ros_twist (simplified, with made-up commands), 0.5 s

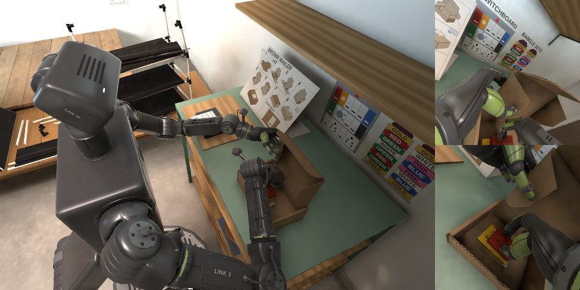R 492 -53 845, 0 -1 -100, 98 21 0, 24, tips 15 28 125, 23 67 126, 6 66 125, -10 40 66, -22 39 60. L 574 -1 947, 15 -95 -26, -99 -16 0, 45, tips 13 -14 124, 24 -73 125, 6 -74 125, -10 -40 66, -21 -39 59. Base. Camera 131 -437 1611, 26 62 -74, 92 -40 -1

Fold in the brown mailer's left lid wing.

right_twist: {linear: {x: 0.001, y: -0.001, z: 0.000}, angular: {x: 0.00, y: 0.00, z: 0.00}}
right_gripper: {position: 0.024}
right_thumb: {thumb_x: 0.000, thumb_y: 0.000, thumb_z: 0.000}
right_index: {index_x: 0.000, index_y: 0.000, index_z: 0.000}
right_middle: {middle_x: 0.000, middle_y: 0.000, middle_z: 0.000}
right_ring: {ring_x: 0.000, ring_y: 0.000, ring_z: 0.000}
right_little: {little_x: 0.000, little_y: 0.000, little_z: 0.000}
left_twist: {linear: {x: -0.010, y: -0.003, z: 0.002}, angular: {x: 0.00, y: 0.00, z: 0.00}}
left_gripper: {position: 0.037}
left_thumb: {thumb_x: 0.000, thumb_y: 0.010, thumb_z: 0.000}
left_index: {index_x: 0.000, index_y: 0.016, index_z: 0.000}
left_middle: {middle_x: 0.000, middle_y: 0.013, middle_z: 0.000}
left_ring: {ring_x: 0.000, ring_y: 0.000, ring_z: 0.000}
left_little: {little_x: 0.000, little_y: 0.000, little_z: 0.000}
cmd_vel: {linear: {x: 0.000, y: 0.000}, angular: {z: 0.000}}
